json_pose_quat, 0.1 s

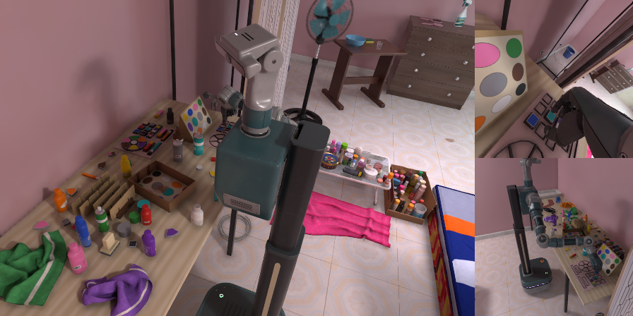R 379 -680 72, 0 0 -100, 19 -98 0, 16, tips 15 25 124, 15 70 126, 6 43 74, -10 40 66, -21 39 59. Base. Camera -129 721 988, 23 -76 -61, -93 -35 9
{"arm": {"position": [0.379, -0.680, 0.072], "rotation": [0.001, -0.995, -0.096, 0.000], "gripper": 0.016, "thumb": [0.015, 0.025, 0.124], "index": [0.015, 0.070, 0.126], "middle": [0.006, 0.043, 0.074], "ring": [-0.010, 0.040, 0.066], "little": [-0.021, 0.039, 0.059]}, "base": [0.000, 0.000, 0.000]}

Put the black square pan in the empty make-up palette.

{"arm": {"position": [0.400, -0.632, 0.092], "rotation": [0.003, -0.975, -0.221, 0.000], "index": [0.015, 0.069, 0.126], "middle": [0.006, 0.043, 0.075]}}
